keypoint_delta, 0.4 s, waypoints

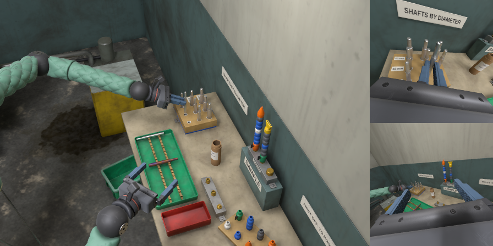R -99 1037 808, 57 7 82, 82 -2 -57, 110. L -30 1327 1463, 94 34 3, 3 0 -100, 11. Base. Camera 1459, -1 71 71, 100 2 0

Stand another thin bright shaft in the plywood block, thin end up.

R500500501499500499499500499 L499505500499500511500500489 B500500500
